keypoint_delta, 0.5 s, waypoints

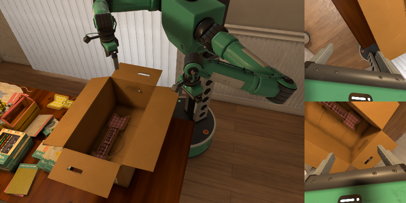R -222 689 899, 0 100 0, -48 0 88, 110. L 135 744 663, -1 100 0, -52 -1 85, 110. Camera 1160, -2 74 67, 100 3 0

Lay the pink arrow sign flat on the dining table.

R500500500500500500500500500 L457544524451493469508506517
